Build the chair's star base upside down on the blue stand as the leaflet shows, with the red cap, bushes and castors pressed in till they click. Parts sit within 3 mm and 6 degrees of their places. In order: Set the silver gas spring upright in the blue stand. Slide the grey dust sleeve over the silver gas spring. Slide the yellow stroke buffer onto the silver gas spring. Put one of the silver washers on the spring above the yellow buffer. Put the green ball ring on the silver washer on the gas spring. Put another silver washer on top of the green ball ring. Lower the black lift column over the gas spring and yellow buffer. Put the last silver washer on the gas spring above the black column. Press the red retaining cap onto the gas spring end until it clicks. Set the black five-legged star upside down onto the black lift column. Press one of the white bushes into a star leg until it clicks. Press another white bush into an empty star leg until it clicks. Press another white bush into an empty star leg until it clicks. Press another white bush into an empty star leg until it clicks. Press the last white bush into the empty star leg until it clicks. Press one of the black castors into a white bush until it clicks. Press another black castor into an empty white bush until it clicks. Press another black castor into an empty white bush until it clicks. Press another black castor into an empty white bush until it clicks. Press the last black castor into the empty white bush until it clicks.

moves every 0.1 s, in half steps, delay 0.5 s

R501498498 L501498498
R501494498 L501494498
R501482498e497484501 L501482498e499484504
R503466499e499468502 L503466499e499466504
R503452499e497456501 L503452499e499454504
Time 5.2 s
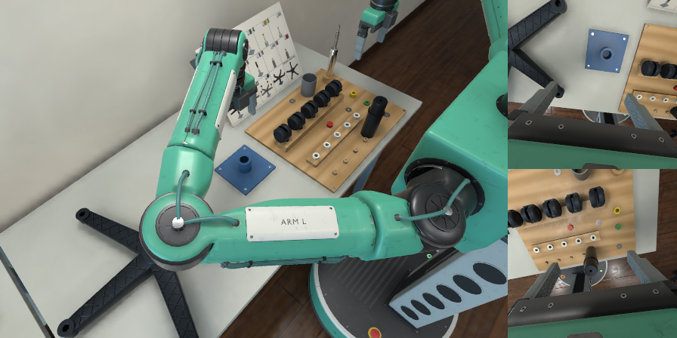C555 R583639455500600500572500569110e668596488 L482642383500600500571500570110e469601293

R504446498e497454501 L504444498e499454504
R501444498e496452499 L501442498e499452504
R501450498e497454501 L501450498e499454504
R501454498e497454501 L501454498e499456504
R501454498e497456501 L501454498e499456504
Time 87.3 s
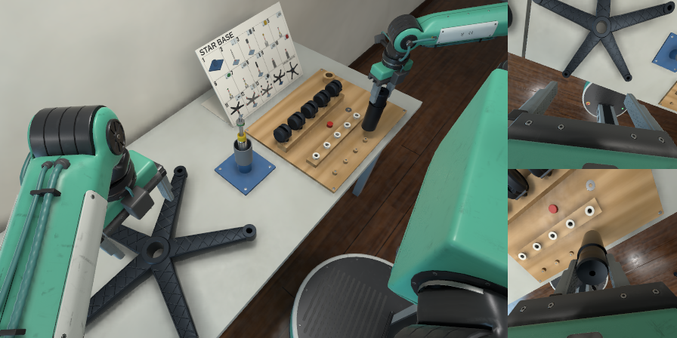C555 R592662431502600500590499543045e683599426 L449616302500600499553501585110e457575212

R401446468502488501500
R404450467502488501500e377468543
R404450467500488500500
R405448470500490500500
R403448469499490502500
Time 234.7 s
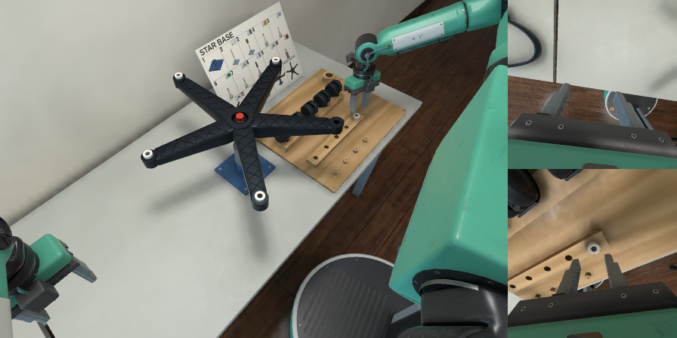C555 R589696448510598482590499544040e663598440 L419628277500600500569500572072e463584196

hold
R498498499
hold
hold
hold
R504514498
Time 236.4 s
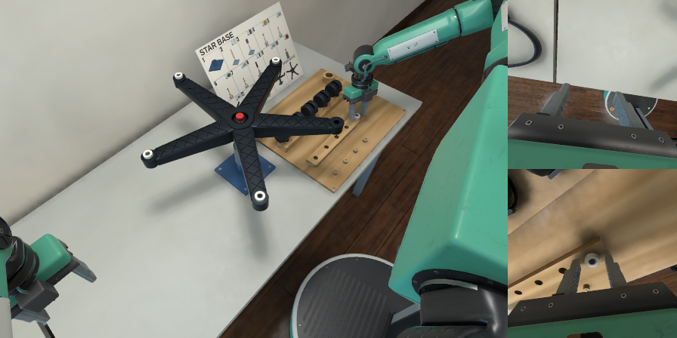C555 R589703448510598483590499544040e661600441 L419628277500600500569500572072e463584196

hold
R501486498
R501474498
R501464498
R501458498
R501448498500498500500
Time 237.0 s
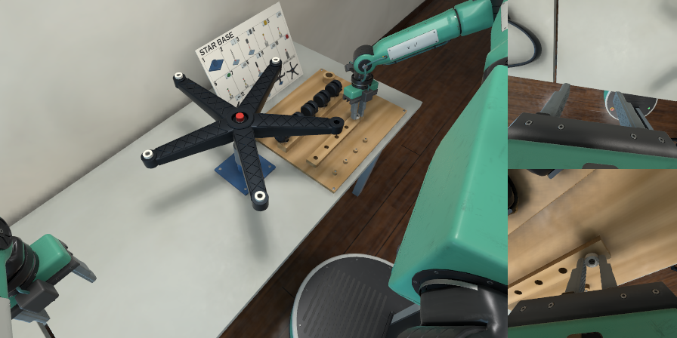C555 R589703448510598483590498544021e661600441 L419628277500600500569500572072e463584196

R499436494500494500500
R493418486500488500500
R486404474500486500500
R476402460498484499500
R468408450498484499500
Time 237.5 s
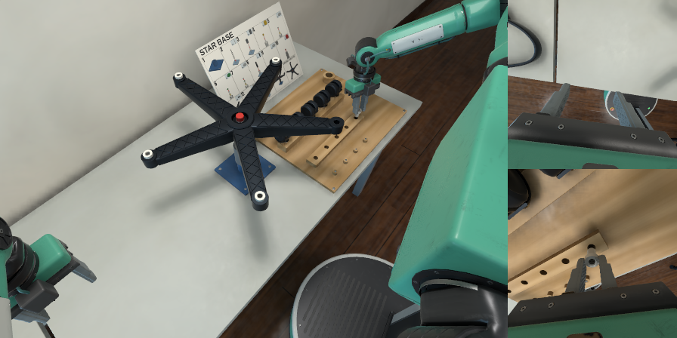C555 R589695448510598483590498544021e664598440 L419628277500600500569500572072e463584196

R461418440499484502500
R459426432499484502500
R454432426500484500500
R453440423500484500500
R451442422498484499500e433496532 Le499500504
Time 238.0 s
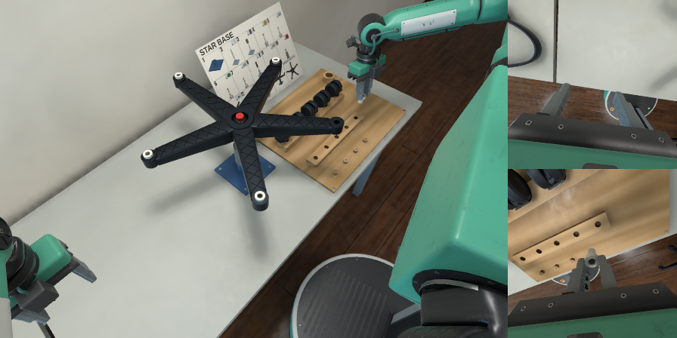C555 R585672441512598484584499554021e668596437 L419628277500600500569500572072e463584196

R451444422497484501500
R448442419499484502500
R451446419500484500500
R451446419500484500500
R450450421499484502500
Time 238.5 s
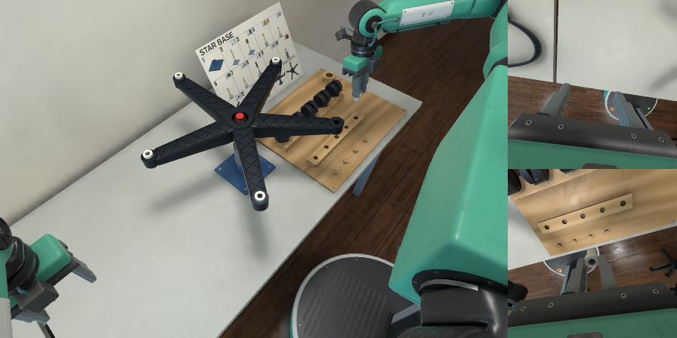C555 R572653421514598486575499567021e656596444 L419628277500600500569500572072e463584196

R451460422499486502500
R457474431499488502500
R473498453498492499500
R488516478500496500500
R499516494499498502500
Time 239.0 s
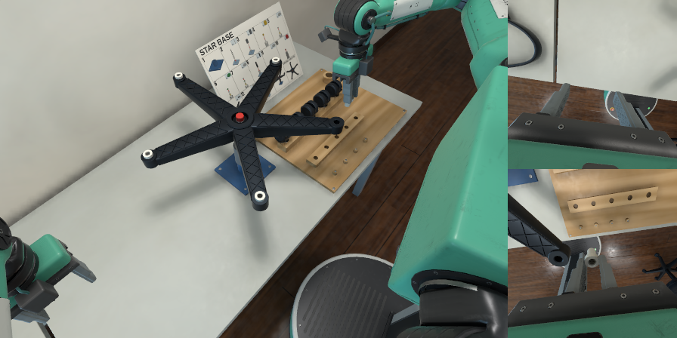C555 R558639400515598488564499577021e630593451 L418628277500600500569500572072e463584196

R503506499
hold
hold
R503502502502500501500
R504508505504500501500
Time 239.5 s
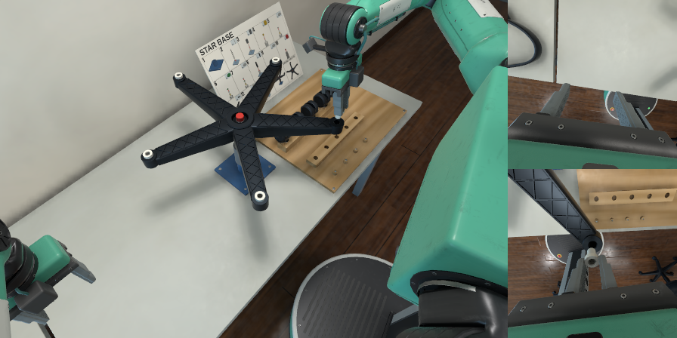C555 R551638390516598489559499581021e615592452 L418628277500600500569500572072e463584196

R505516503
R504522501e502502501
R503524499
R503524499501500503500
R504524501
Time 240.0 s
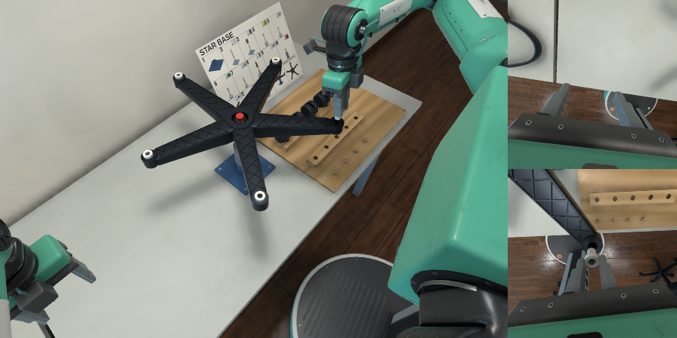C555 R551639390515598490558499581021e616593453 L418628277500600500569500572072e463584196

R504524501501500503500
R506524499501500506500
R508524498500500507500
R510526499500500507500
R508528498500500507500
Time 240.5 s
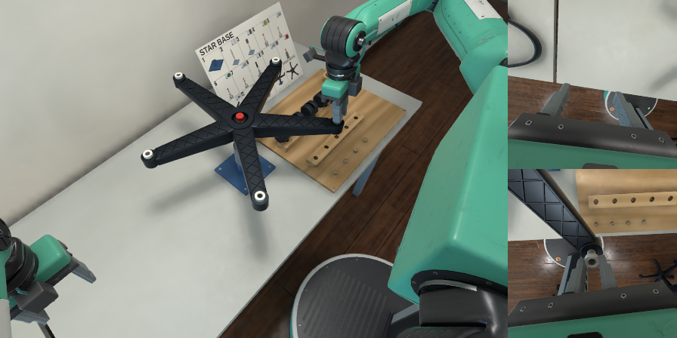C555 R552646391514599491558499581021e617594453 L418628277500600500569500572072e463584196

R506538499501500506500
R502544501
R499538502501500503500
hold
hold
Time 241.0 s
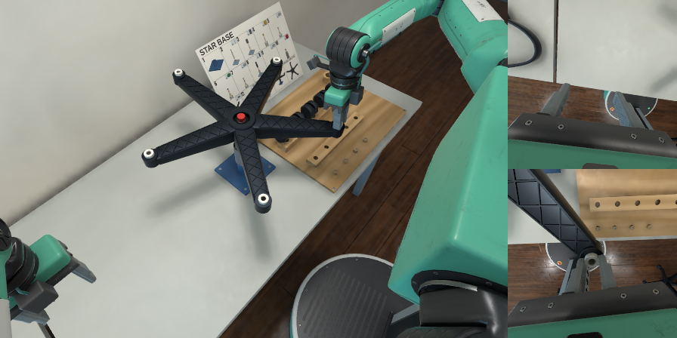C555 R553652390510599491558501581021e620597452 L419628277500600500569500572072e463584196

R496530502
hold
R496526502
R495504504501500496500
R493480503498500492500
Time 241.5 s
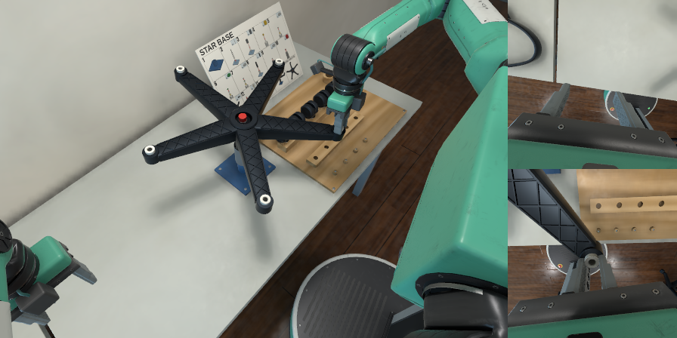C555 R554655390507599492558503581021e623599452 L419628276500600500569500572072e463584197

R492466502499502487500e469480503
R488458499498502484500
R487454498499500483500
R484454502498500484500
R489460502499500490500
R493472500500500493500
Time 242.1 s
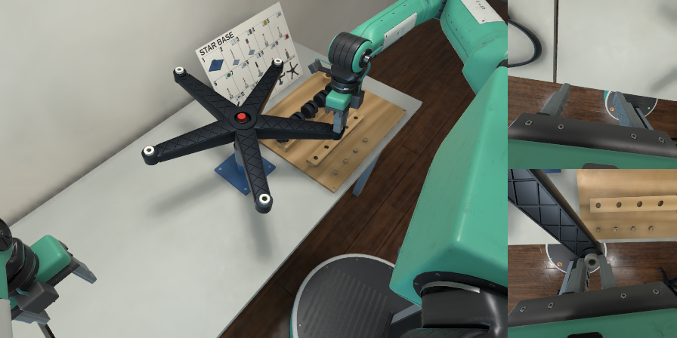C555 R553653391509599491558502582021e621598452 L418628277500600500569500572072e463584196

R498484499
R500492500
hold
hold
hold
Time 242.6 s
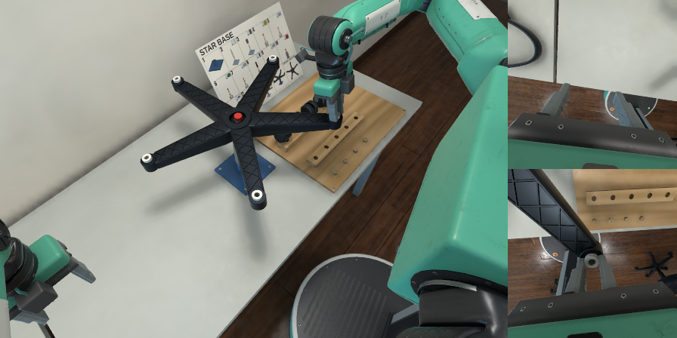C555 R549642391524597489558495581021e609593452 L418628277500600500569500572072e463584196

R507510497501500506500
R511526495502502511500
R513532494503502514500
R512528496502502511515
R509518497
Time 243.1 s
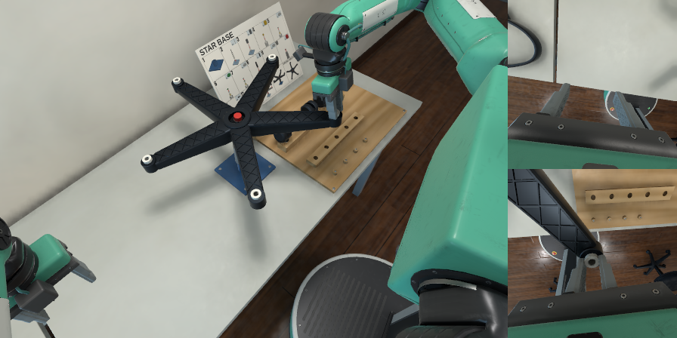C555 R549641391525596489558494581021e609593452 L418628277500600500569500572072e463584196

R506506499501500503500
hold
R502494501
R500476500
R496456507502502501525
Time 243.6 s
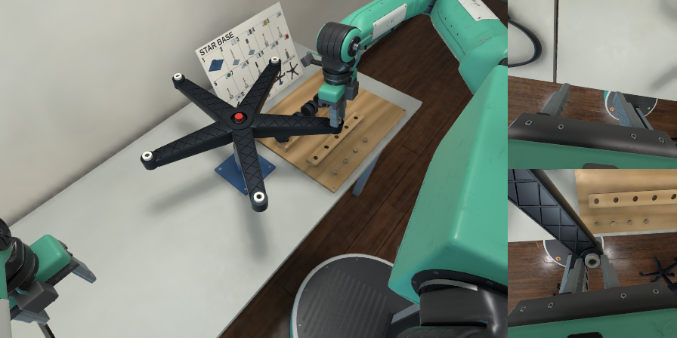C555 R551648390516598490559498580036e615596453 L419628277500600500569500572072e463584196

R478454526504504505500e496476499 Le498502503
R456466548506504506500e493478500
R439486565506504506500
R431502574506506506500
R432516577507506507500
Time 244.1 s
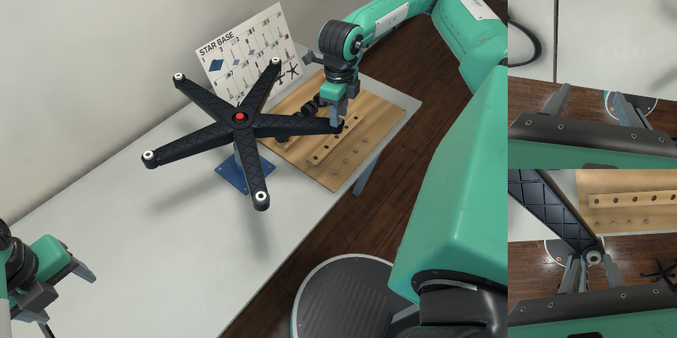C555 R551645390515598490559499581037e615595453 L418628277500600500569500572072e463584196

R433526575506506509500
R436542570506506509500
R443558563506506509500e477516499
R454576551509504508500
R464586539509504508500
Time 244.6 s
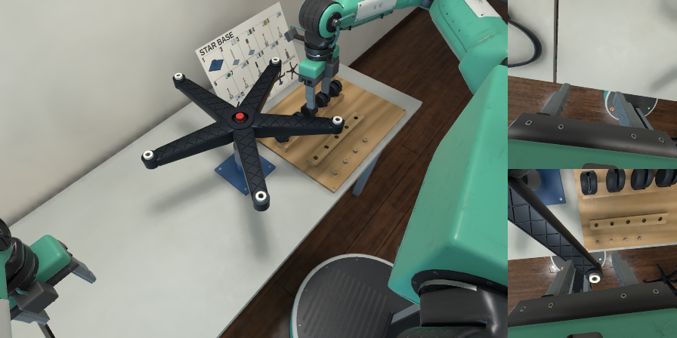C555 R535641407509599494563498577061e612593452 L418628277500600500569500572072e463584196

R478594526506506509500
R486594517506506509500
R496580507506504506500
R499554502504502505500
R501528498
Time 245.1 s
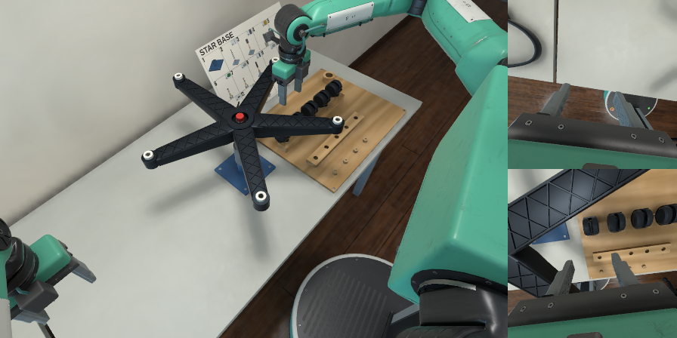C555 R521657423503600500567498574061e607598452 L418628277500600500569500572072e463584196

hold
hold
R503498499
hold
hold
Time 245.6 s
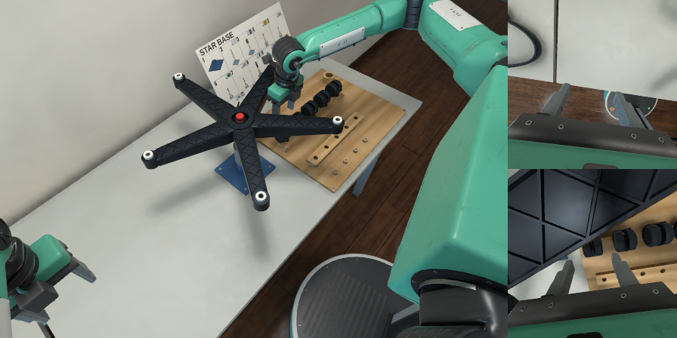C555 R519675425498600503570499572061e607605452 L418628277500600500569500572072e463584196

hold
R504500501
hold
R503498499
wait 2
R501526498
R501554498
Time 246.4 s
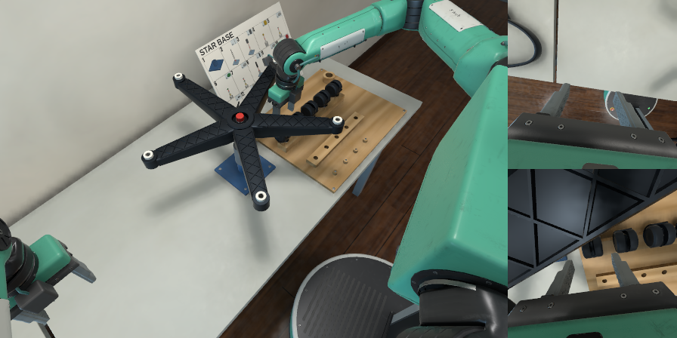C555 R519675425498600503570499572061e607606452 L419628277500600500569500572072e463584196

R501572498
R500572500e486524496
R503572499
R503564499
R503548499
R501528498
R503512499
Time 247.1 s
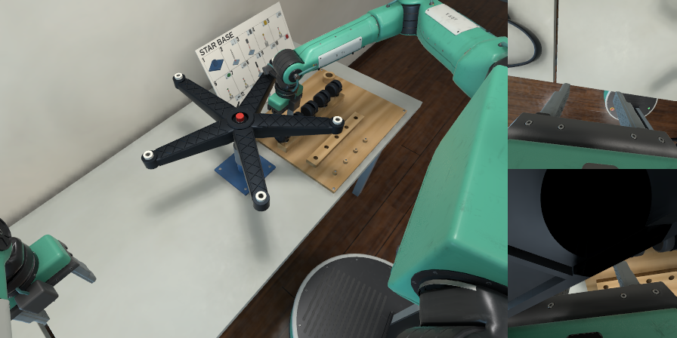C555 R519687425498600503570499572061e605611451 L418628277500600500569500572072e463584196

hold
hold
R500498500500500500460
R500498500500500500460
R501498498500500500460
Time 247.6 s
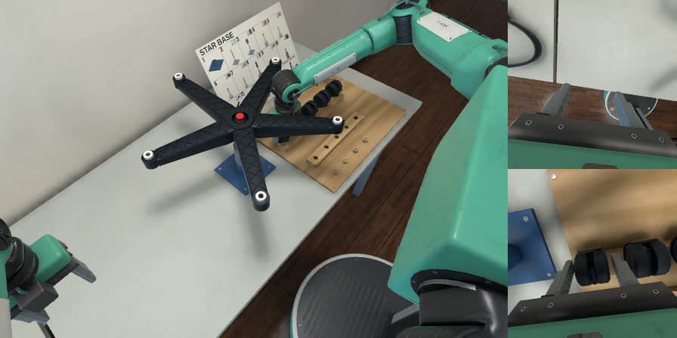C555 R519700425498600503570499572061e603615450 L418628277500600500569500572072e463584196

R503498499500500500490
R503498499500500500490
R503498499500500500490
hold
hold
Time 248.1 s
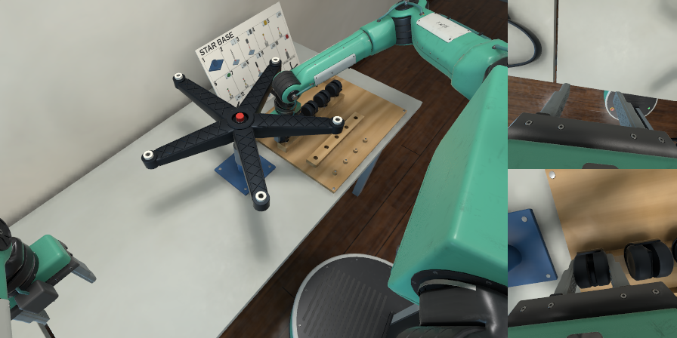C555 R519700425498600503570499572044e603615450 L418628277500600500569500572072e463584196

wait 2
R501486498
R501472498
R503460499
R503452499
R503442499500498500500
R500432500500494500500
R500414500502492501500
R500396500501490503500
R501386498500488500500e504452505
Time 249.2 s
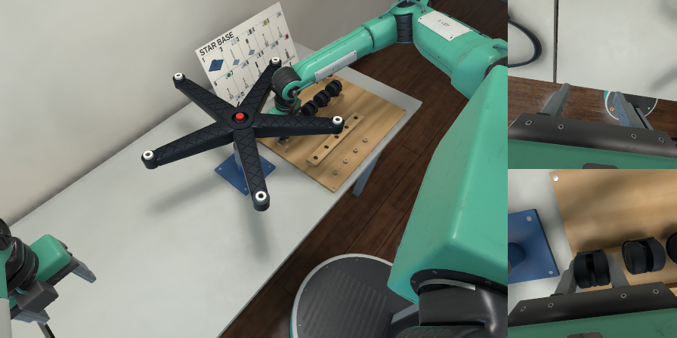C555 R519695425498600503570499572043e604613450 L418628277500600500569500572072e463584196

R501388496500488500500e498450503
R497390486502488501500
R495394475502488501500
R488400456502488501500
R485412440500490500500
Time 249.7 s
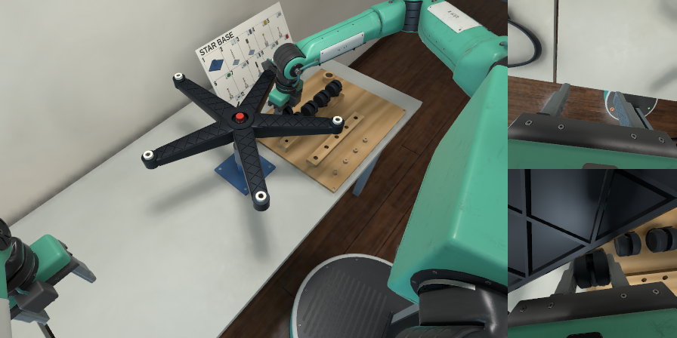C555 R519672425497600504565499576043e608603452 L418628277500600500569500572072e463584196

R480428422500490500500
R476442410501488503500
R473462400501488503500
R474474396500488500500e415476477
R472482395500488500500
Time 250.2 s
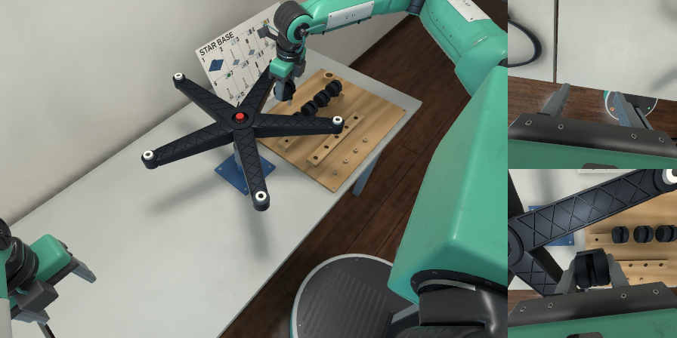C555 R517647420496600504557499582043e605594452 L419628277500600500569500572072e463585196

R472484395501488503500
R473486393501488503500
R475484394501488503500
R475486394499488502500
R474488396499490502500
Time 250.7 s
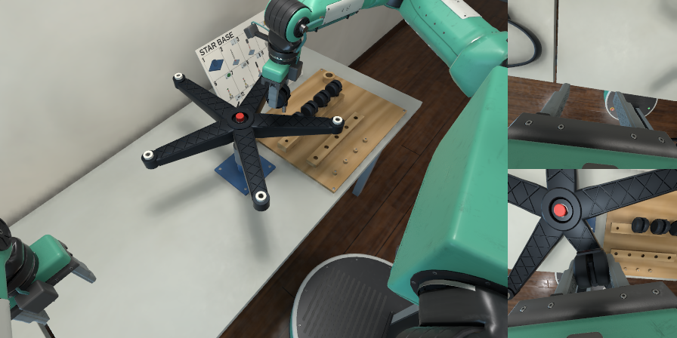C555 R509633393494600505547499588043e582586447 L418628277500600500569500572072e463585196

R473490393501490503500
R474492396501488503500e417482430
R474498398501488503500
R477508408499490502500
R488522439500492500500
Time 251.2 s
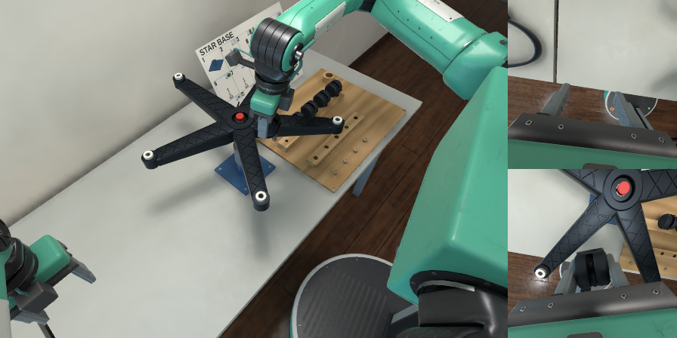C555 R501630365492600504537499593043e558583434 L418628276500600500569500572072e463585196

R494528472
R500518493499498502500
R503506499
hold
hold
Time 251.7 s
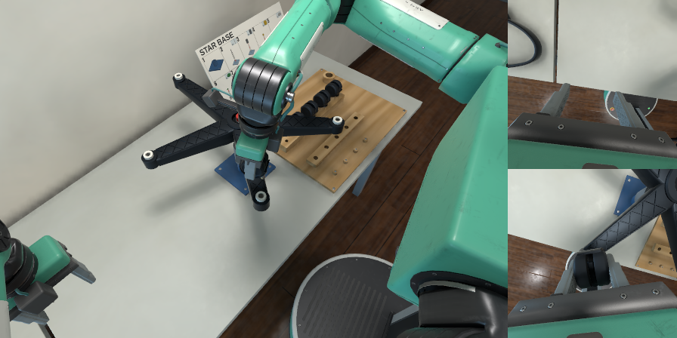C555 R494630340491599504529499596043e542581419 L418628276500600500569500572072e463584196

R504502501
R506506499
R504514501
R504518501
R504522501
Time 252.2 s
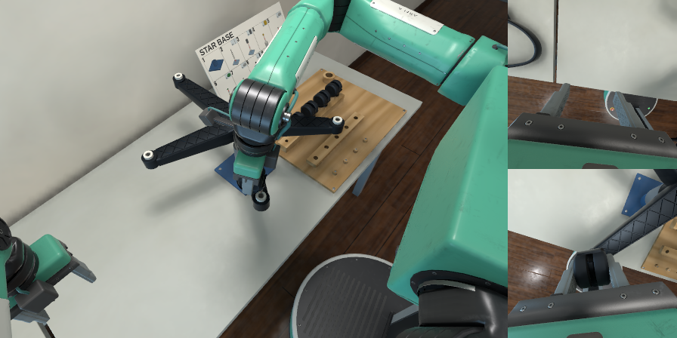C555 R493634336490599504527499596043e539583417 L418628277500600500569500572072e463584196

R503522499502500501500
R503524499
R504526498503500499500
R503526495504500501500
R504524493506500502500
